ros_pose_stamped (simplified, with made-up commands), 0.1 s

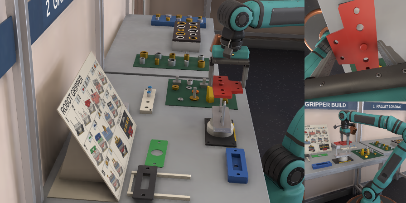R 340 91 176, 0 -1 -100, 99 -13 0, 94. Camera 729 1506 798, -9 -90 -43, -100 9 3
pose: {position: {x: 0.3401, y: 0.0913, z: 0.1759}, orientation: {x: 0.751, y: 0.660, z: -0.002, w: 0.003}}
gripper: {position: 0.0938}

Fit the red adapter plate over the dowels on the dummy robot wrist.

pose: {position: {x: 0.3299, y: 0.0994, z: 0.1724}, orientation: {x: 0.764, y: 0.645, z: -0.001, w: -0.001}}
gripper: {position: 0.0837}
